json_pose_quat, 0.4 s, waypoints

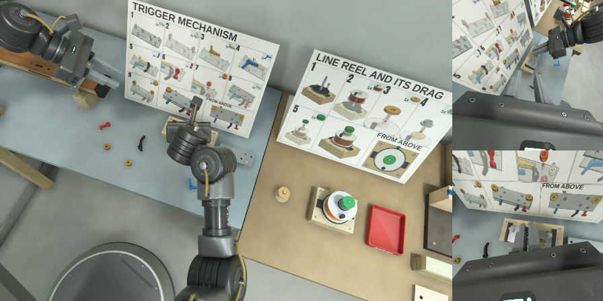R 618 52 87, 52 42 -75, 64 -77 1, 5. L 539 222 226, 44 -62 -65, -82 -57 0, 26. Base. Camera 309 -231 843, 37 18 -91, 61 -79 9
{"right": {"position": [0.618, 0.052, 0.087], "rotation": [0.119, -0.878, -0.318, -0.337], "gripper": 0.005}, "left": {"position": [0.539, 0.222, 0.226], "rotation": [0.194, 0.805, -0.419, 0.374], "gripper": 0.026}, "base": [0.000, 0.000, 0.000]}

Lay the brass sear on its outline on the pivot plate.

{"right": {"position": [0.620, 0.080, 0.077], "rotation": [0.140, -0.859, -0.363, -0.332], "gripper": 0.000}, "left": {"position": [0.539, 0.222, 0.227]}}
